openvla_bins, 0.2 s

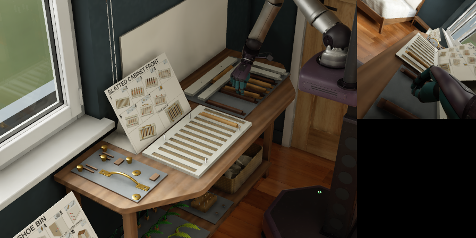R 298 -127 2558, -1 85 53, -57 43 -70, 0, tips 15 42 124, 23 53 125, 6 52 125, -10 40 66, -21 39 59. Base. Camera 1382, -1 -83 -55

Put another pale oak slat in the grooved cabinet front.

134 111 134 128 128 128 1 128 125 128 128 131 128 128 131 128 128 128 128 128 128 127 128 128 128
